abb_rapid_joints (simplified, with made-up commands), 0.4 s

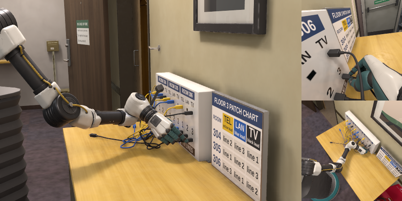R joints 14 28 63 -32 -80 157, 413 -631 70, 47 -58 -66, -77 -64 1, 0, tips 8 41 123, 15 62 128, 7 43 70, -10 40 63, -21 40 57. Torso joints 444. Base. Camera -886 -1275 496, 84 50 -19, 51 -86 -2
MoveAbsJ [14.4,27.6,63.2,-32.4,-79.6,156.7], v10, fine, tool0;
g_MoveTo 0.0;
Set_thumb [8.4,41.3,122.7];
Set_index [15.3,61.6,127.7];
Set_middle [6.5,43.4,70.3];
Set_ring [-9.6,40.5,62.7];
Set_little [-21.5,39.7,56.8];
Set_torso [443.9];
Set_base [0.0,0.0,0.0];

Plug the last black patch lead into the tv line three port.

MoveAbsJ [14.6,27.8,62.6,-32.4,-78.5,156.9], v10, fine, tool0;
g_MoveTo 0.5;
Set_thumb [16.1,44.6,121.3];
Set_index [18.0,45.8,122.7];
Set_middle [6.6,43.4,70.8];
Set_ring [-10.5,40.4,62.0];
Set_little [-20.5,39.7,56.4];
